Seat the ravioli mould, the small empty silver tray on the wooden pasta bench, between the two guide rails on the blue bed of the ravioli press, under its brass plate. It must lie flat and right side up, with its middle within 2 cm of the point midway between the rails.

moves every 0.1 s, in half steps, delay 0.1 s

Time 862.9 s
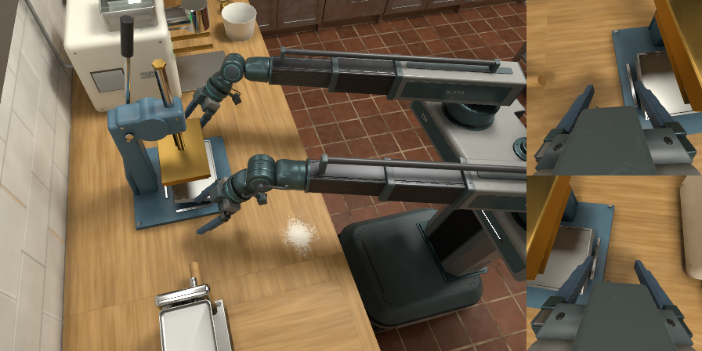C557 R445720432439575475470508595078e510672447 L462720360435576494484493598078e529672362

hold
hold
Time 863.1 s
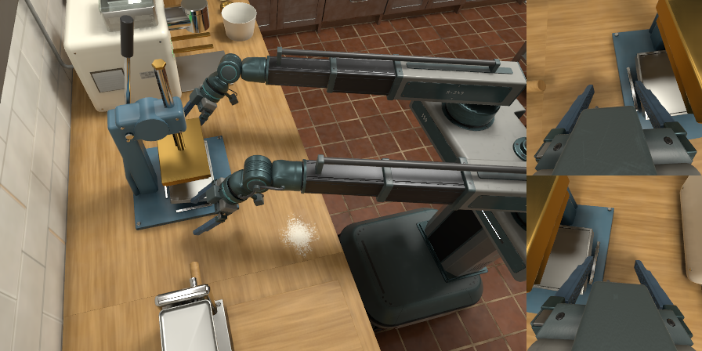C557 R444719431439575475470508595078e508672446 L461720360435576494484493598078e528672362

hold
R505498484498498497500 L500498513506504498500
R507504482498498494500 L498502511506504495500
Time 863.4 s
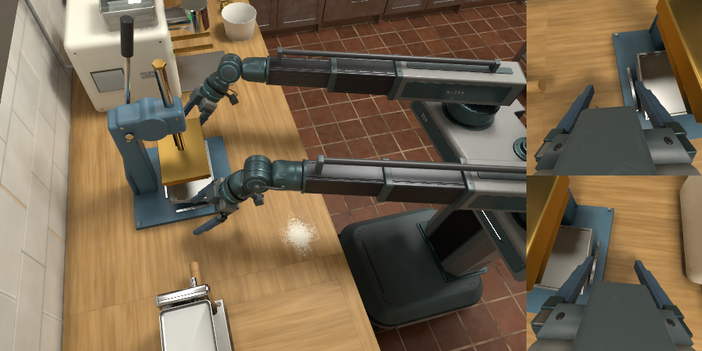C557 R444719431439575475470508595078e508672446 L461720360435576494484493598078e528672362

R505508481499498488500 L498508511507502492500
R505510484499498488500 L500510513507502490500
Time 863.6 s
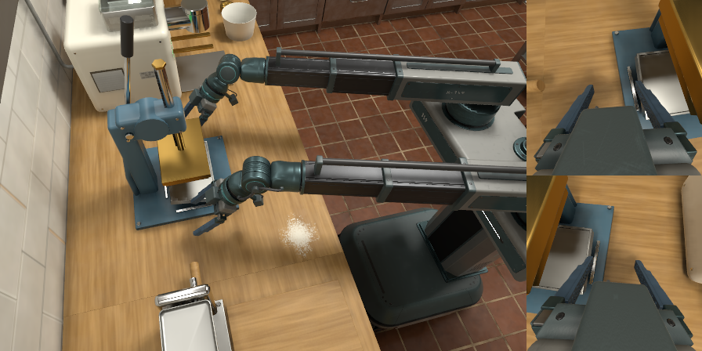C557 R444720431440576476471507595078e507672446 L461721360436577495484493598078e527672361

R506510485498498487500 L501510514507504490500
R508508484499496488500 L501508514507504490500
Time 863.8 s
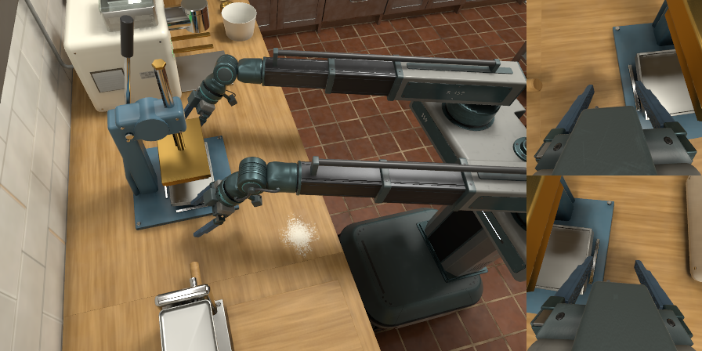C557 R444722431444579477471508595078e505672445 L461723360440580496483492598078e524672361

R505504484498496491500 L498506514507502492500
R505502484498498494500 L498500514505502496500
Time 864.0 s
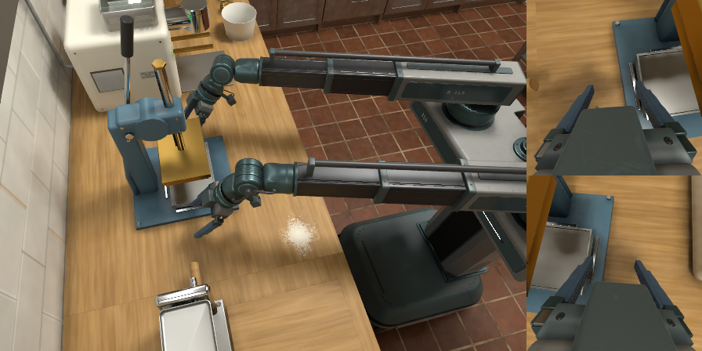C557 R444724431447582477471508595078e503672445 L461724360444583498483492598078e522672360

hold
hold
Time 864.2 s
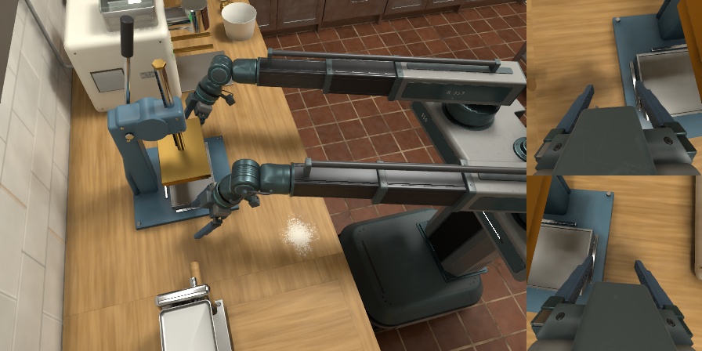C557 R444725431449583478472508596078e502672445 L461725360446584498483491598078e521672360

R504494495 L502494503
R501492504 L505494494
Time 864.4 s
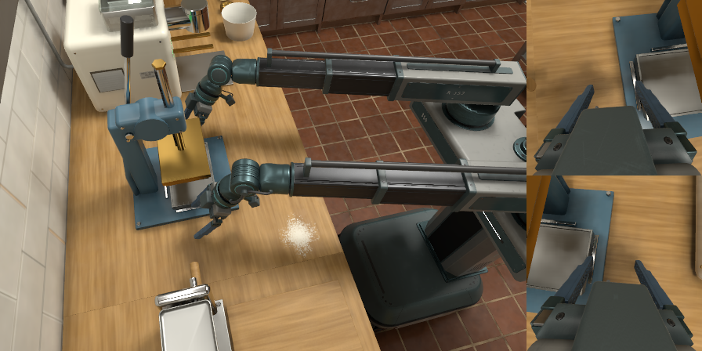C557 R444725431449583478472509596079e502672445 L461725360446584498483492598078e521672360

R501490514497498502500 L509490483501502504500
R505486526498498507500 L516486475500500507500
